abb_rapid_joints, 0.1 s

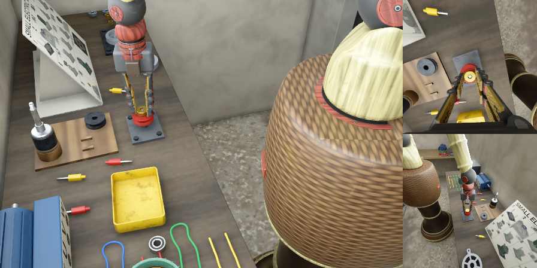R joints 25 27 41 89 -1 22 -119, 510 -229 82, 0 -1 -100, -100 -8 0, 29. Torso joints 352. Camera 309 561 699, 4 -74 -67, -100 -4 -1
MoveAbsJ [25.4,27.5,40.6,89.2,-0.8,22.2,-119.4], vmax, fine, tool0;
g_MoveTo 29.0;
Set_torso [352.1];

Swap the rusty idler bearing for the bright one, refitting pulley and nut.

MoveAbsJ [25.6,27.5,40.5,89.2,-0.1,22.3,-148.2], vmax, fine, tool0;
g_MoveTo 19.3;
